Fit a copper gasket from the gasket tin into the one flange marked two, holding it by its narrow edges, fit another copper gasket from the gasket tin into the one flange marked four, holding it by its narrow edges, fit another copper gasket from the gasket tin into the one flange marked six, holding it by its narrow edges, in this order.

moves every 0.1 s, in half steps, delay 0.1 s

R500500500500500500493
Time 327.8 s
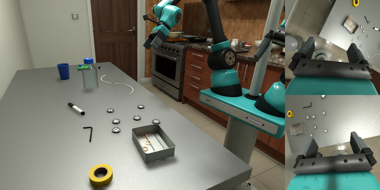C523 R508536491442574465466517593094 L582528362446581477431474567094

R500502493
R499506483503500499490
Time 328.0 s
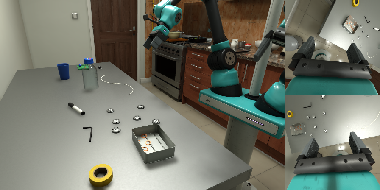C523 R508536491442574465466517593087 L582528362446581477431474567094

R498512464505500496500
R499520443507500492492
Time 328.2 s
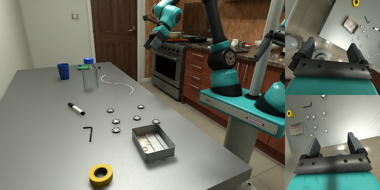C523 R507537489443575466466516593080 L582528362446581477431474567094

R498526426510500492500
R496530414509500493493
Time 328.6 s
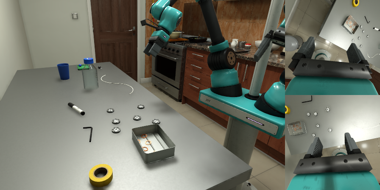C523 R507543472447580471467513594065 L582528362446581477431474567094

R497530407508498491500
R496530406510498492492
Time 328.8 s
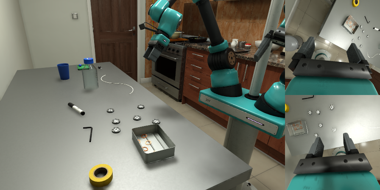C523 R506547462450583473468511594058 L582528362446581477431474567094

R496530406510498492500
R497530407508498491493
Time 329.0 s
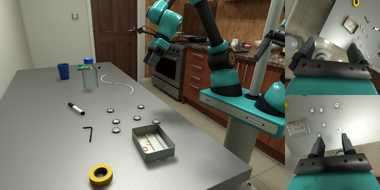C523 R506550451453585476467508594050 L582528362446581477431474567094

R497532407507498492500
R497534405507498492492
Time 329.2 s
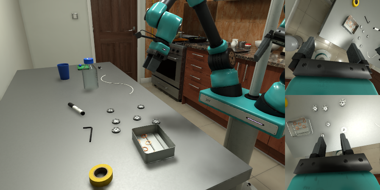C523 R505553441456587479467506594043 L582528362446581477431474567094

R497536407508498491500
R496538406508498491493
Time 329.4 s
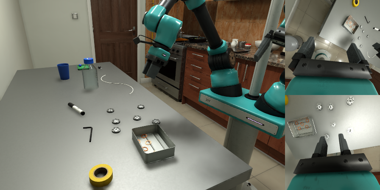C523 R505557431459589481466505594035 L582528362446581477431474567094

R496542406508498491500
R496544406508498491500
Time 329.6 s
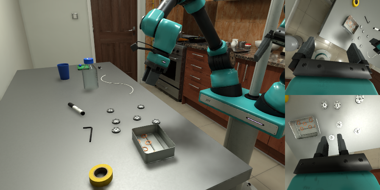C523 R504561421463591484466503594028 L582528362446581477431474567094

R497548405508498491500
R497554407507498492500
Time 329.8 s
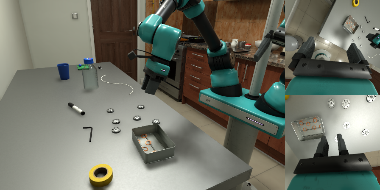C523 R504565413466593486465502594028 L582528362446581477431474567094

R496558409506498494500
R496562409503498495500
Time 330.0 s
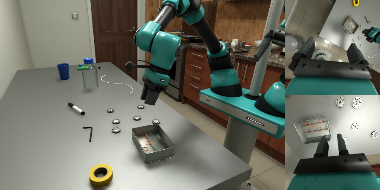C523 R504572400469595489465499593028 L582528362446581477431474567094

R497560419
R498552433
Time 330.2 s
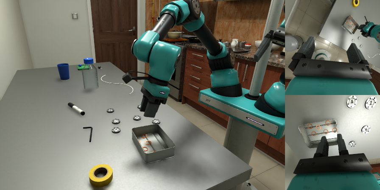C523 R503579390471595490464499593028 L582528362446581477431474567094

R497536454
R498524476
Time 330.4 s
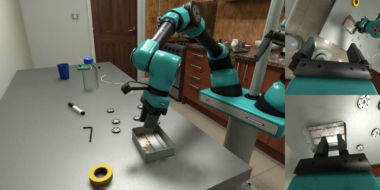C523 R503584384472595490464499593028 L582528362446581477431474567094

R499510490
R499504497498498499500
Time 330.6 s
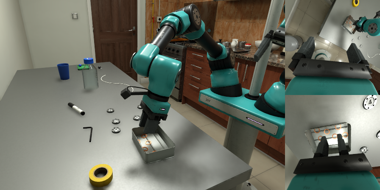C523 R503586382471595490464499593028 L582528362446581477431474567094

hold
hold
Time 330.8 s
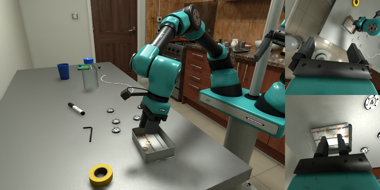C523 R503586382472595489463500593028 L582528362446581477431474567094

hold
R500500500
R496504502
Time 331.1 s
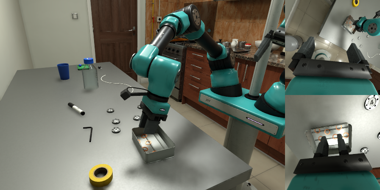C523 R503586382472595489463500593028 L582528362446581477431474567094

R493510503500502500500
R491516504
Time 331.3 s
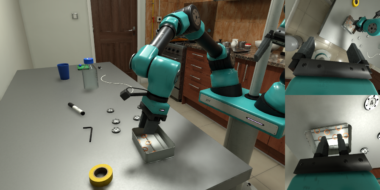C523 R502587382472595489463500593028 L582528362446581477431474567094

R491522504
R493532503
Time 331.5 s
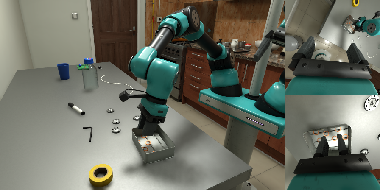C523 R501589382472595489464500593028 L582528362446581477431474567094

R499538502
R500538500
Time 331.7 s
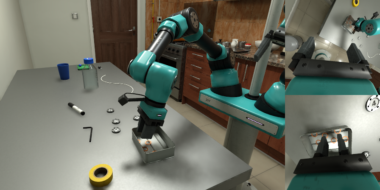C523 R501593383472595489464500593028 L582528362446581477431474567094

R500530500
R500522500
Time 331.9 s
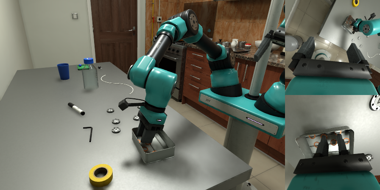C523 R501596383472595489464500593028 L582528362446581477431474567094

R500514500
R500510500
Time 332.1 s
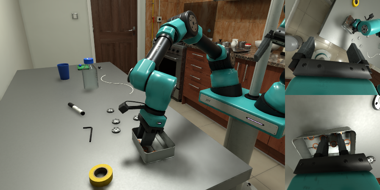C523 R501598383472595489464500593028 L582528362446581477431474567094

R500506500
hold
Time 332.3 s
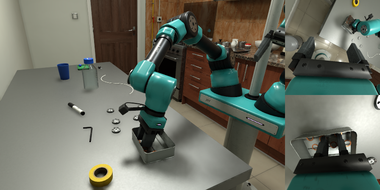C523 R501599383472595489464500593028 L582528362446581477431474567094

hold
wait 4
R500500500500500500497
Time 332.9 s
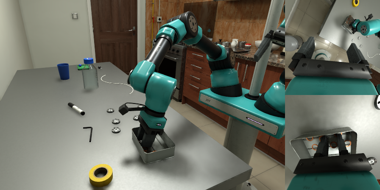C523 R501600383472595489464500593028 L582528362446581477431474567094

hold
R500500500500500500497
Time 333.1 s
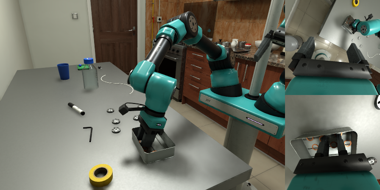C523 R501599383472595489464500593025 L582528362446581477431474567094

hold
R500500500500500500497
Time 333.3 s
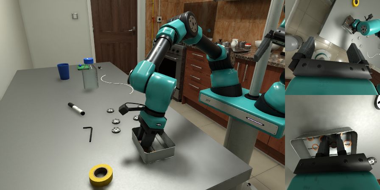C523 R501599383472595489464500593022 L582528362446581477431474567094

hold
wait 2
R500486500
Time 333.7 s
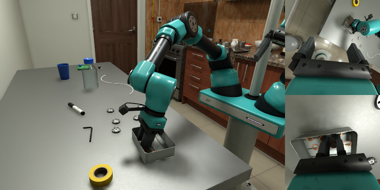C523 R501599383472595489464500593021 L582528362446581477431474567094

R500470500
R500450500
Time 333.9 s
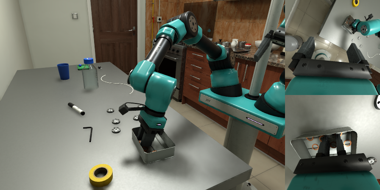C523 R501599383472595489464500593021 L582528362446581477431474567094

R499440502
R498434511
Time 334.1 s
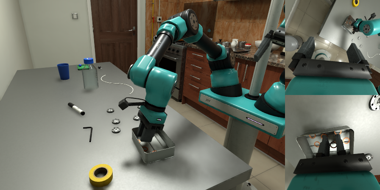C523 R501593383472595489464500593021 L582528362446581477431474567094

R498440522
R495456544499500502500
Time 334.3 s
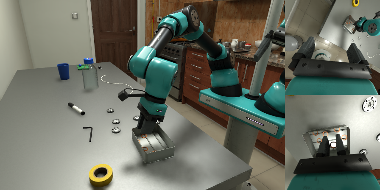C523 R501586384472595489464500593021 L582528362446581477431474567094

R491474565
R489488580
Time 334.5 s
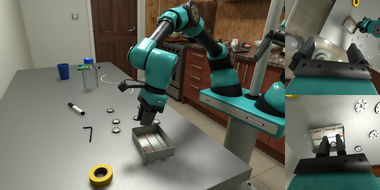C523 R500581388471595489464500593021 L582528362446581477431473567094

R490496590500500500500
R490500594499500502500
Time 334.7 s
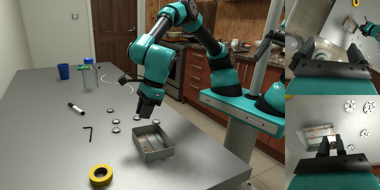C523 R499580396471595488464500593021 L582528362446581477431473567094

R489500596
R490502594
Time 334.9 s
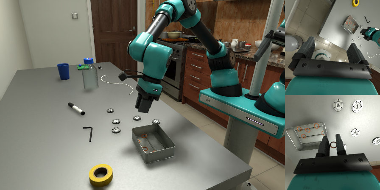C523 R498580407470595488464501593021 L582528362446581477431473567094

R488506593500500500500
R488516593
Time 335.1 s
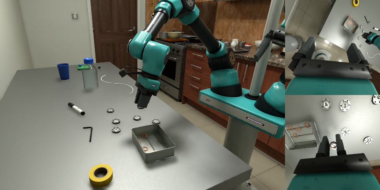C523 R497580417470595488464501593021 L582528362446581477431473567094

R490528594
R489536592502500501500
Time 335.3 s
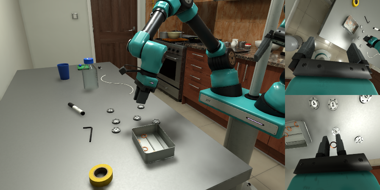C523 R496581427470594487464501593021 L582528362446581477431473567094

R489540589
R491538576503500502500
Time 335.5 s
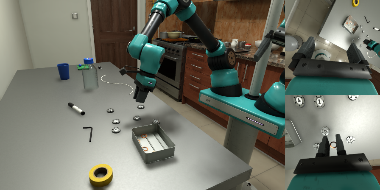C523 R495585437469594488464500593021 L582528362446581477431473567094

R494532560
R497520536
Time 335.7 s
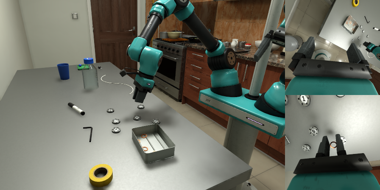C523 R494589444469594488464500593021 L582528362446581477431473567094

R498512520
hold
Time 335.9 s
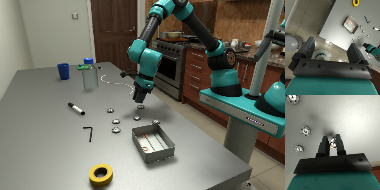C523 R493592450468594489464499593021 L582528362446581477431473567094

R499500502
R500500500
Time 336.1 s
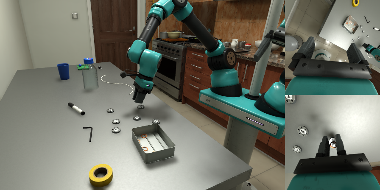C523 R493593451468594489464499593021 L582528362446581477431474567094

R500500500
hold
hold
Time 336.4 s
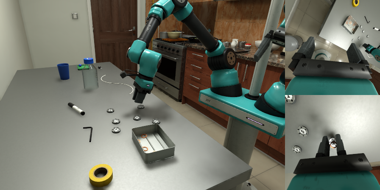C523 R493593451468594489464499593021 L582528362446581477431474567094

R502506501
R503512499
R503518499
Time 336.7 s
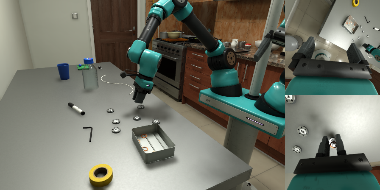C523 R493593451468594489464499593021 L582528362446581477431474567094

R503518499
R502516501
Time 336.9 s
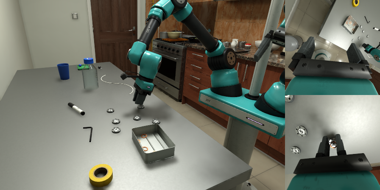C523 R494595451468594489464499593021 L582528362446581477431474567094

R502514501
hold
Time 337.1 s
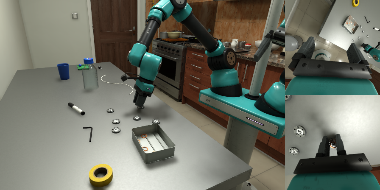C523 R494596451468594489464499593021 L582528362446581477431474567094

R500504500
R500502500
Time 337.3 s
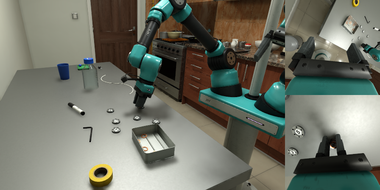C523 R494598451468594489464499593021 L582528362446581477431474567094

hold
hold
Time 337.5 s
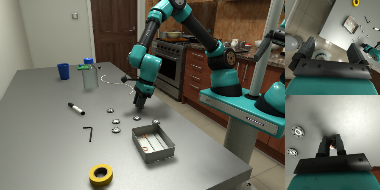C523 R494598451468594489464499593021 L582528362446581477431474567094

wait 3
R500502500
hold
R500500500500500500504
hold
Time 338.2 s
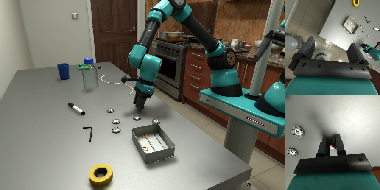C523 R494598451468594489464499593021 L582528362446581477431474567094

hold
R497500505
